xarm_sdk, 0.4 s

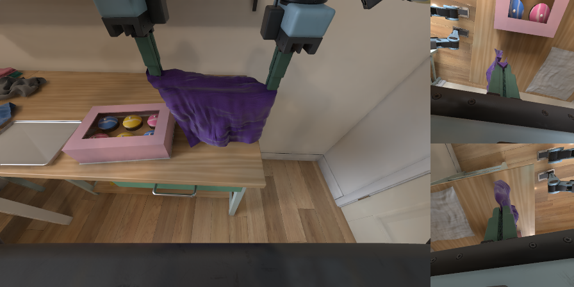R 486 -119 248, 2 1 -100, -100 1 -2, 4. L 491 117 266, 0 -2 -100, 100 -1 0, 2. Base. Head 0 52. Camera 203 0 403, 62 0 -79, 0 -100 0
right.set_servo_cartesian([485.8, -119.0, 247.7, -179.1, 0.8, -90.8])
right.set_gripper_position(30)
left.set_servo_cartesian([490.9, 117.2, 265.8, -180.0, 1.0, 89.5])
left.set_gripper_position(15)
base.move(0.0, 0.0, 0.0)
head.move(0.0, 52.0)

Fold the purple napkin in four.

right.set_servo_cartesian([438.7, -118.8, 231.9, -179.3, 0.8, -90.8])
right.set_gripper_position(50)
left.set_servo_cartesian([443.7, 117.3, 257.3, -180.0, 0.5, 89.5])
left.set_gripper_position(0)
base.move(0.2, 0.0, 0.0)
head.move(-0.1, 52.0)
